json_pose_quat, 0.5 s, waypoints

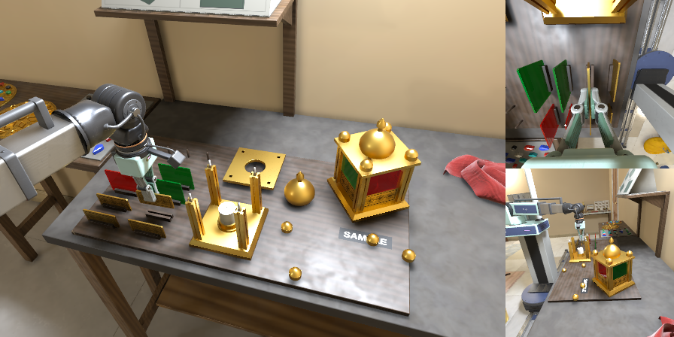R 213 588 90, 0 0 -100, 3 -100 0, 2. Camera 628 131 659, -26 70 -67, 95 30 -6
{"arm": {"position": [0.213, 0.588, 0.090], "rotation": [0.000, -1.000, -0.015, -0.002], "gripper": 0.002}}

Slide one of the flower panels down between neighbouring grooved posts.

{"arm": {"position": [0.277, 0.588, 0.191], "rotation": [0.002, -0.945, -0.326, -0.001], "gripper": 0.000}}
